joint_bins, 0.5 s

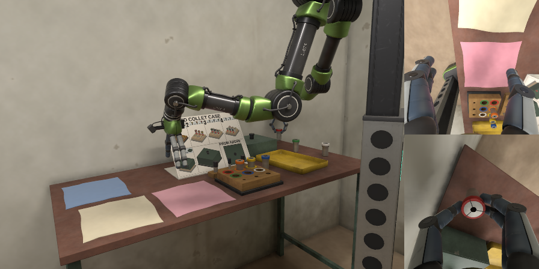R joints 48 25 57 37 -63 111, 501 -604 88, 0 0 -100, -99 -15 0, 27, tips 0 -21 144, 12 23 146, -12 22 146. L joints 43 11 95 38 -93 111, 467 490 194, 0 0 -100, 85 -53 0, 126, tips 0 75 145, 12 -74 147, -12 -74 147. Torso joints 832. Base. Camera -179 1237 474, 56 -80 -20, -82 -57 -4

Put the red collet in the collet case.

124 93 213 126 76 143 24 128 128 128 128 128 128 128 128 128 128 128 128 128 128 128 255 128 128 128 128 128 128 128 128 128 128 128 128 128
